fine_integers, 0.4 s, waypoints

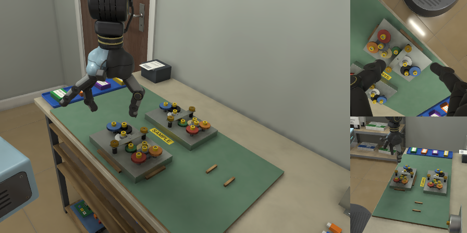R 491 54 204, 1 0 -100, -48 88 0, 89, tips 0 -58 176, 30 125 156, 0 55 178, -30 125 157. Camera 47 -420 596, 72 44 -54, 57 -82 10
49107,5434,20441,-7839,30367,-8,8947,0,-5796,17599,3034,12491,15621,0,5481,17797,-3034,12490,15670

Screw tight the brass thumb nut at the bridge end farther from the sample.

done
